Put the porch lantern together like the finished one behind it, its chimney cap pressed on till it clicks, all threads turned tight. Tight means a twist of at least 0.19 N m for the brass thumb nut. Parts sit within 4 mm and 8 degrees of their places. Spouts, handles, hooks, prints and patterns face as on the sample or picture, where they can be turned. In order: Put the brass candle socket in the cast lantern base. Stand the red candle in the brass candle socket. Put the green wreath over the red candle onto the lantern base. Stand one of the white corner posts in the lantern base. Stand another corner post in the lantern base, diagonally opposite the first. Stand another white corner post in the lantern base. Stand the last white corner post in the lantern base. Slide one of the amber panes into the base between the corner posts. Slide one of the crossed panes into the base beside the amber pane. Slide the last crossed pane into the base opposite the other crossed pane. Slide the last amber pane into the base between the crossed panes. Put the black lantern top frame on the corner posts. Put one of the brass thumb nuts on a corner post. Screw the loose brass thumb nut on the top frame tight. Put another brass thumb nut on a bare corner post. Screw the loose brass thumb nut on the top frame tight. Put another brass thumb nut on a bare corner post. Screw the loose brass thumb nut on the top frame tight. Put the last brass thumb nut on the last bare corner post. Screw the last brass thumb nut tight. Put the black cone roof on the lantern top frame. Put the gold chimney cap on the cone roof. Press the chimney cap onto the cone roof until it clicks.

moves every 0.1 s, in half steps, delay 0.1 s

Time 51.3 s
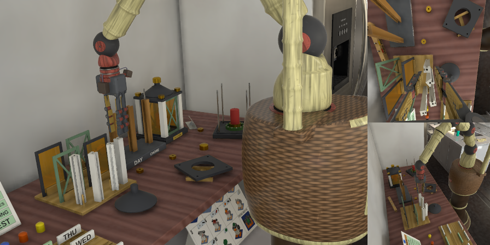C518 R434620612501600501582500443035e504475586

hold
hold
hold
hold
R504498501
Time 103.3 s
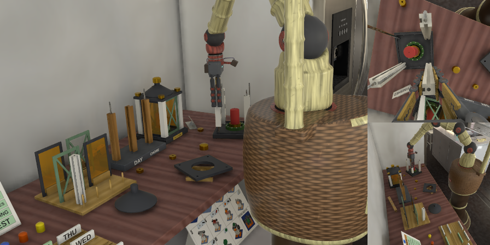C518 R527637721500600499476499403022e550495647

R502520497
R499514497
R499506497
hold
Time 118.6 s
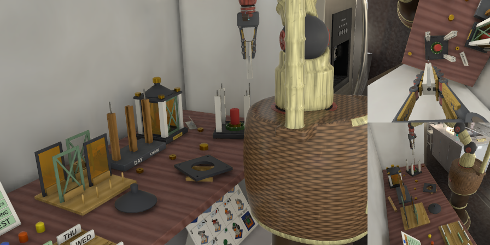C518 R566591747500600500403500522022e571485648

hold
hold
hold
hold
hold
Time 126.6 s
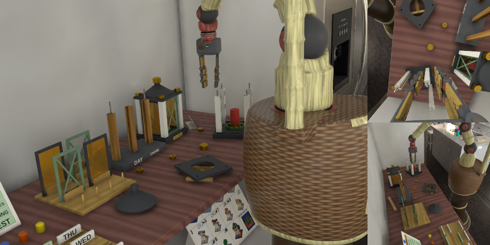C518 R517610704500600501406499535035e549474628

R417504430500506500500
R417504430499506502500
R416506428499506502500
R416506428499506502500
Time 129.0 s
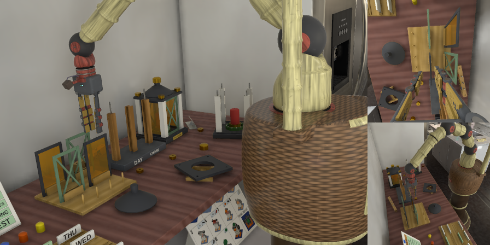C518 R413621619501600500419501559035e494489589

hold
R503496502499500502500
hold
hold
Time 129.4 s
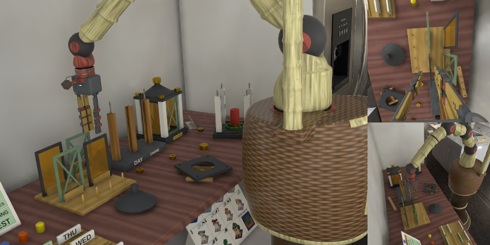C518 R413621618500600500419500559035e493488589

hold
hold
hold
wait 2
R505496503
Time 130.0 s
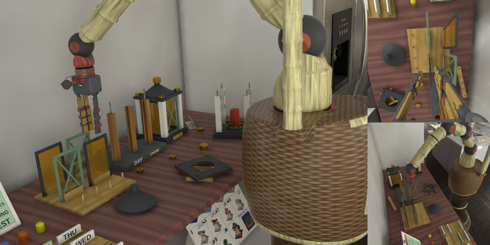C518 R413621618500600500419500559035e494488589

R507496505
hold
hold
hold
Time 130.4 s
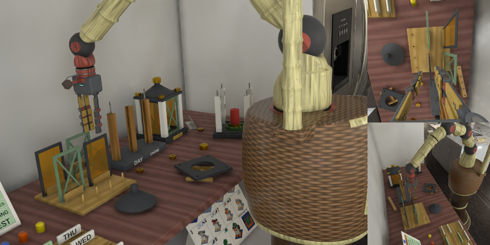C518 R413621619500600500419500559035e494488589

R501514503500498500500
R497534505500496500500
R498556506500496500500
R501564503
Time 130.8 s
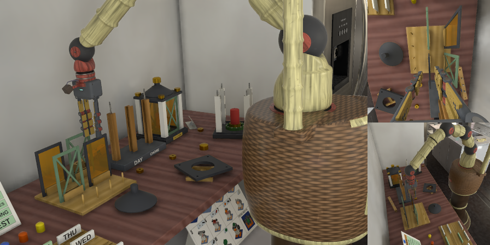C518 R412626620500600500418500558035e492491590

R504570501
R503566499
R504556498
R503540499
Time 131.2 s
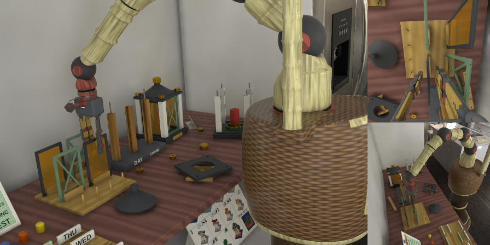C518 R412642620501600500418501557035e487501592

R503518499
R504502501
hold
hold
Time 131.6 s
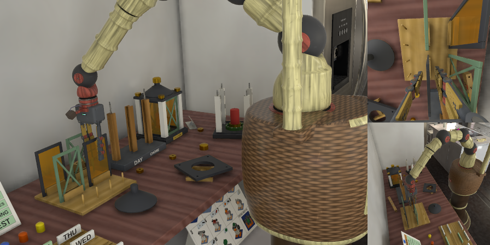C518 R412646620500600500418500557035e486505592

R503496499500500500465
hold
hold
hold
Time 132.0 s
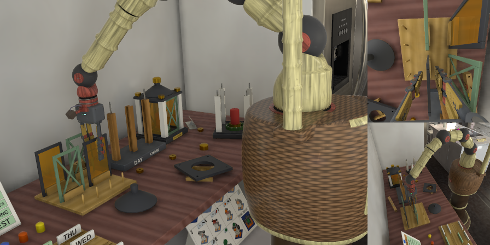C518 R412646620500600500418500557035e486505592

hold
hold
hold
hold
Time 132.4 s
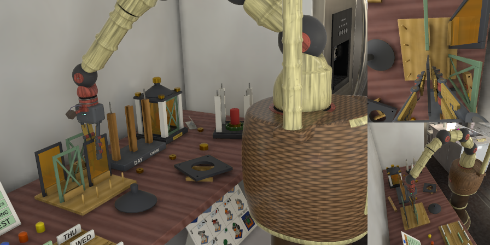C518 R412646620500600500418500557013e486505592

hold
hold
hold
hold
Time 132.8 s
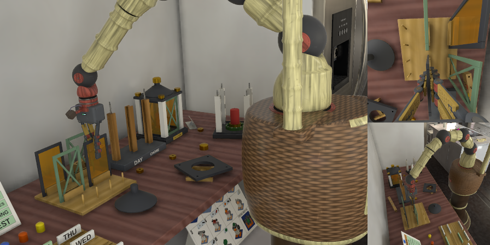C518 R412646620500600500418500557005e486505592

R504494501
R504478501
R503456499
R503432499
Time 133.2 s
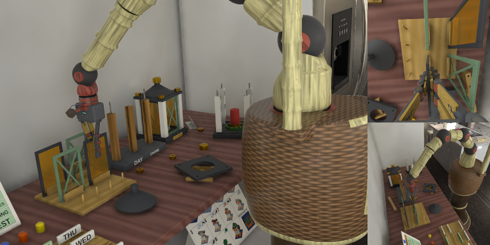C518 R412643620500600500418500557005e486504592

R503414499
R504406501
R504406501
R503408499
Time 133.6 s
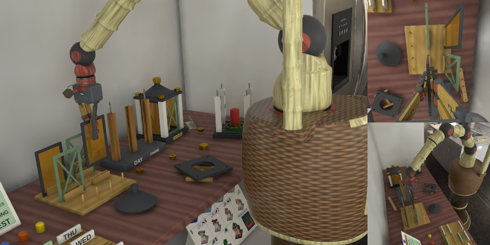C518 R412626620500600500418500557005e491493590

R502408501
R505404503
R514402507498502499500
R527400521500508500500
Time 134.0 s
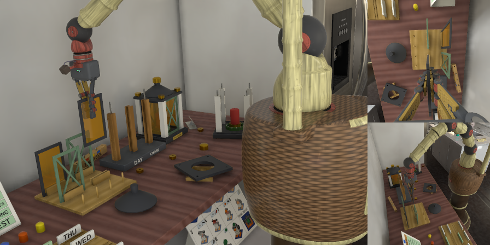C518 R412606620500600500418500557005e497483588

R542404534500514500500
R553410546500518500500
R558420553498520499500
R566434560498520499500
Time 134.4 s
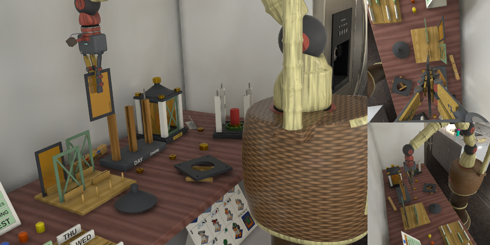C518 R421587628499600500425499566005e508471589

R574450566501520498500
R578470571501520498500
R581486573501520498500
R584498575501520498500
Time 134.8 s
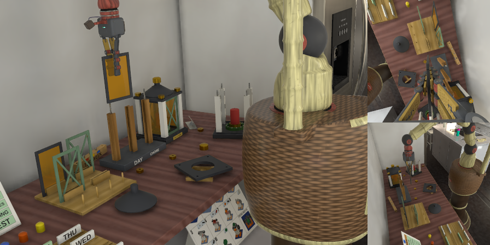C518 R436578643500600500436500577005e518464592

R584500575500518500500
R583504574500518500500
R583506574501518498500
R584508572501518498500
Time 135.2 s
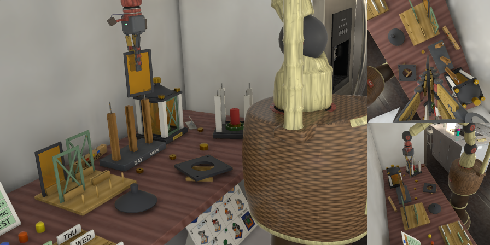C518 R454579659499600500447500585005e527462598

R584508572501518498500
R584508572501520498500
R583508574501520498500
R583510574503518499500
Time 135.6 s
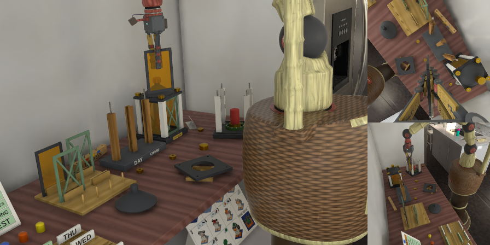C518 R471581675500600499460501592005e533462605

R581510573503518499500
R582508571500518500500
R580508570500518500500
R579508572501518498500
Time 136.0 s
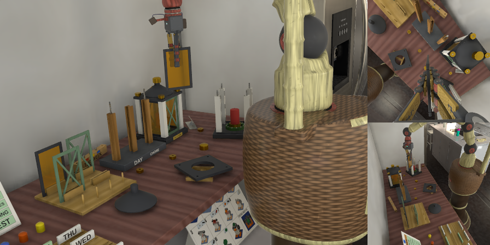C518 R489584691500600499473501596005e539464613

R581508573501520498500
R580508570503520499500
R580508570503518499500
R580508570501518498500
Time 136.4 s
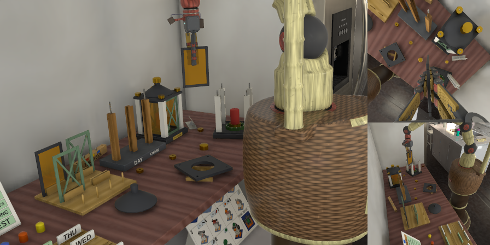C518 R506587708500600499487501599005e546467622

R579508569501518498500
R579508569503518499500
R578508571503518499500
R579508569501520498500
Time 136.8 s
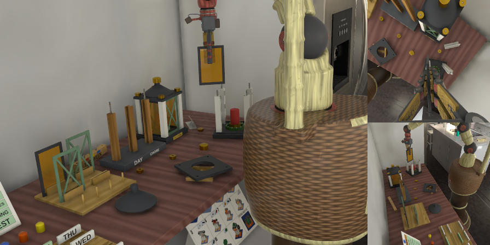C518 R523589724500600499501501600005e552473632

R580508567501520498500
R577506568503518499500
R573506563503516499500
R563504553503514499500
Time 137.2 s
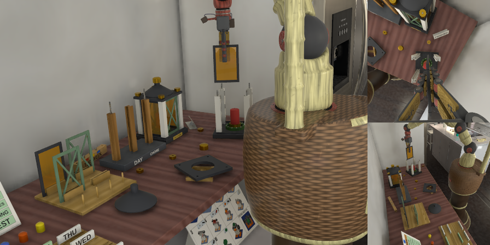C518 R540592740500600499515501599005e559481642

R549502541501512498500
R529500525501508498500
R515498510
R504496501
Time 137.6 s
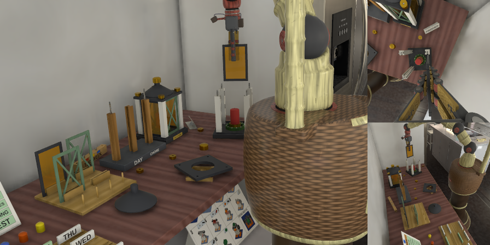C518 R549594749500600499523501597005e563488649

hold
hold
hold
hold
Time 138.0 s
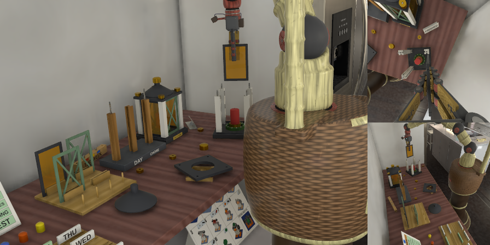C518 R550593749501600500522500597005e564489649

hold
R499496494
R497496491
hold
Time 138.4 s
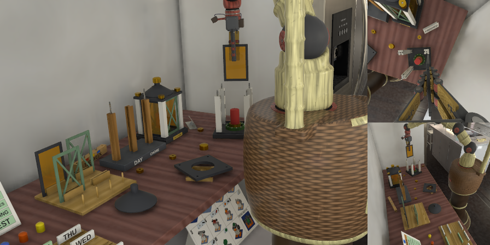C518 R549594749500600500522500597005e564489650

hold
hold
hold
hold
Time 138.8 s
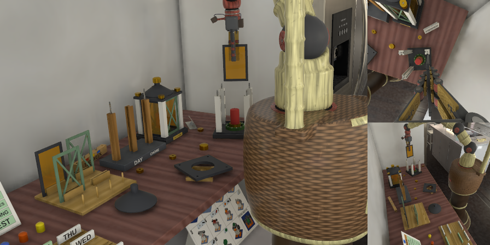C518 R549594748501600500522500597005e563489649

hold
hold
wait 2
R497498493
R496502492
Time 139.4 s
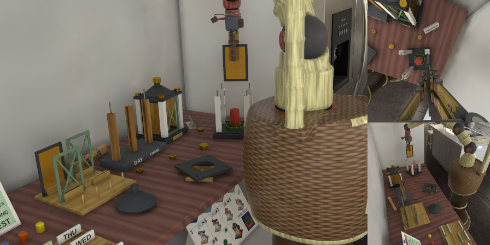C518 R549594748500600500522500597005e563488649

R495510489
R497516491500502500500
R500520493
R501518496
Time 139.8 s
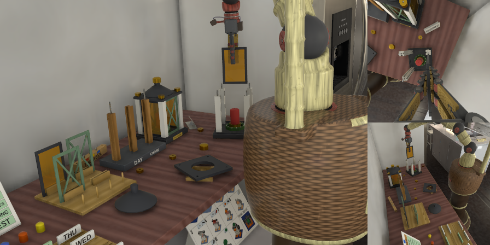C518 R548597747501600500523500597005e563489649

R501516496
R499512497
R501508496
R501504496
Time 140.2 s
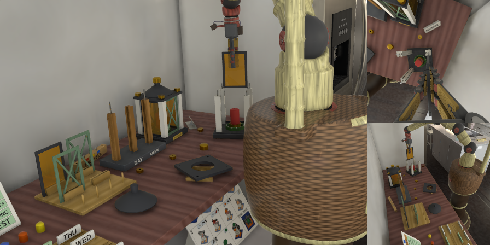C518 R548601747501600500523500597005e563491650

R501504496
R501504496
hold
hold
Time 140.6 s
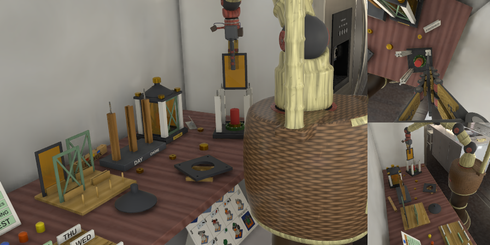C518 R548603747501600500523500597005e563492651

hold
R501512496
R501530496
R501550496
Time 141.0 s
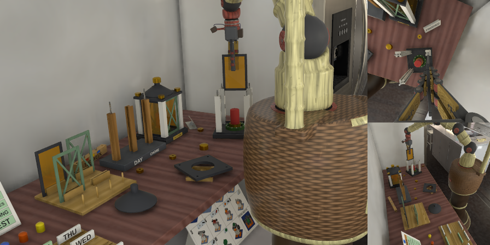C518 R548605747501600500523500597005e562492651

R501560498
R499570497
R501574496
R501574496
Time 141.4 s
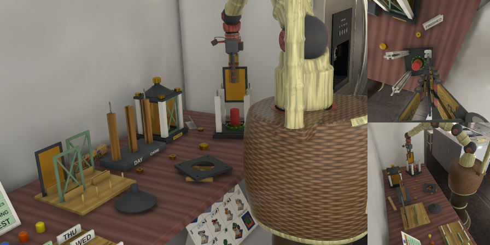C518 R548620747501600499523501597005e562499654

R501574496
R501568496
R499558497
R501538498
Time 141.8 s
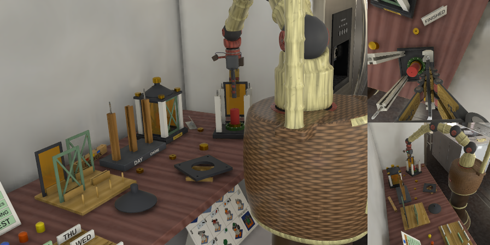C518 R548637747501600499523501597005e561509658

R502524497
R501516496
R501514496
hold
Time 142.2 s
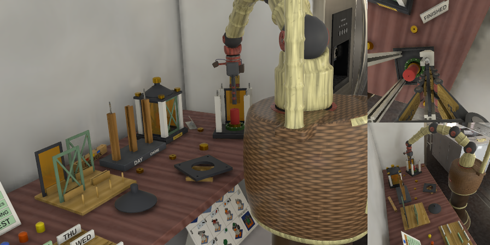C518 R548643747500600500523500597005e561514660

hold
R501502496500500500513
hold
hold
hold
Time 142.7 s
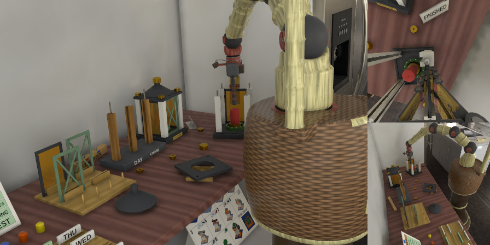C518 R548643747501600500523500597005e561515660

R499494497
hold
hold
hold
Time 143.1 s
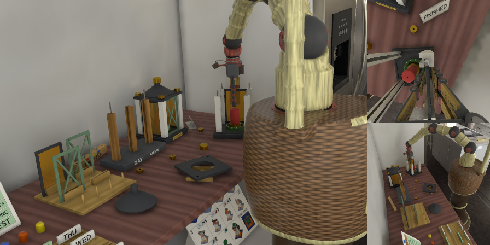C518 R548644747501600500523500597019e561515660

hold
R502478497
R501454496
R499428497
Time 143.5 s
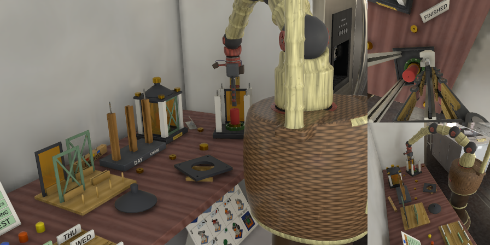C518 R548643747501600499523500597019e561514660

R501414496
R501404496
R499406494
R486406488500498500500
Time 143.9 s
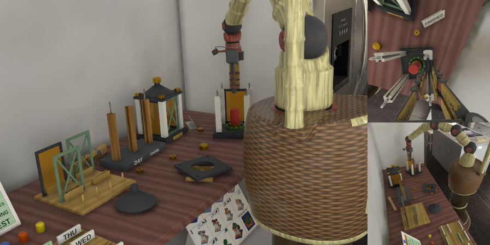C518 R548626747500600500523500597019e562503656

R470412477500494500500
R445438457500488500500
R423466439500484500500
R411480431498482499500
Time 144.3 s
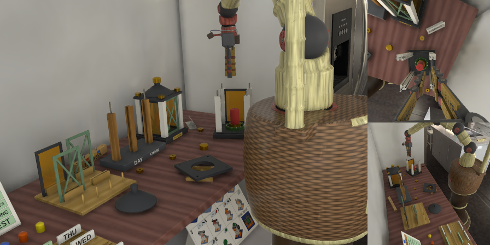C518 R542609742500600501519499598019e559491649

R411480431498480499500
R411484431499480502500
R413484433499482502500
R413482433499482502500
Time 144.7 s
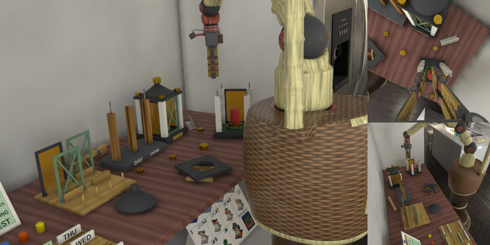C518 R522606728501600501504499600019e550483640

R411482431499480502500
R411482431499480502500
R411482431500482500500
R411482431498482499500
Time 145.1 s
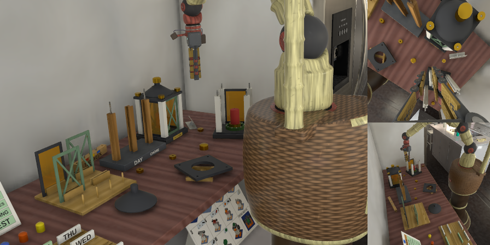C518 R503603714500600501490499599019e542478631

R411482431497482501500
R413484433499482502500
R413484433499482502500
R413482433499480502500
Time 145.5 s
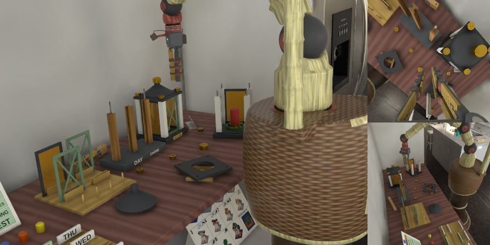C518 R484600699501600501476500597019e534475623

R411484431499480502500
R411488431499482502500
R411490431499482502500
R413492433500482500500
